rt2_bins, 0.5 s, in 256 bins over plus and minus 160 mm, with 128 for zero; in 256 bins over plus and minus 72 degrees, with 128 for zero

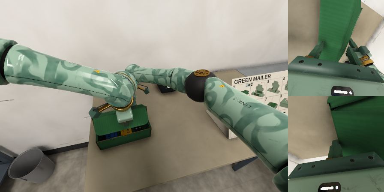R 595 -23 78, -1 31 -95, -100 -4 0, 0. L 457 -14 183, 36 1 -93, 93 5 36, 74. Base. Camera 143 -20 569, 71 -17 -68, -24 -97 0

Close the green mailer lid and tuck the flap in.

0 128 128 128 128 128 128 255 133 128 111 129 109 127 137 128 128 128
